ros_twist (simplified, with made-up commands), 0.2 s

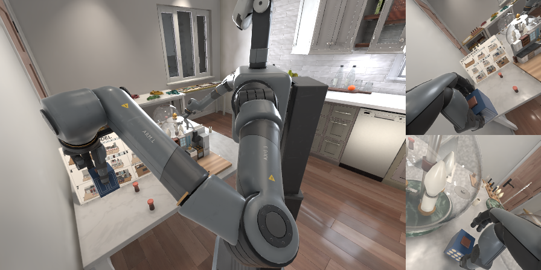R 548 -521 954, 1 0 -100, 93 37 1, 66, tips 17 5 124, 27 88 125, 6 89 125, -13 41 67. L 463 381 1244, 2 1 -100, -83 56 -1, 44, tips 17 -15 124, 26 -76 124, 6 -76 125, -14 -43 56. Base. Camera 114 673 1524, 19 -87 -45, -98 -19 -5

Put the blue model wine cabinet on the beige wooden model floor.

right_twist: {linear: {x: -0.009, y: 0.005, z: -0.117}, angular: {x: 0.00, y: 0.00, z: -0.01}}
right_gripper: {position: 0.067}
right_thumb: {thumb_x: 0.000, thumb_y: 0.000, thumb_z: 0.000}
right_index: {index_x: 0.000, index_y: 0.000, index_z: 0.000}
right_middle: {middle_x: 0.000, middle_y: 0.000, middle_z: 0.000}
right_ring: {ring_x: 0.000, ring_y: 0.000, ring_z: 0.000}
left_twist: {linear: {x: 0.000, y: 0.000, z: 0.000}, angular: {x: 0.00, y: 0.00, z: 0.00}}
left_gripper: {position: 0.030}
left_thumb: {thumb_x: 0.000, thumb_y: 0.000, thumb_z: 0.000}
left_index: {index_x: 0.000, index_y: 0.000, index_z: 0.000}
left_middle: {middle_x: 0.000, middle_y: 0.000, middle_z: 0.000}
left_ring: {ring_x: 0.000, ring_y: 0.000, ring_z: 0.000}
cmd_vel: {linear: {x: 0.000, y: 0.000}, angular: {z: 0.00}}
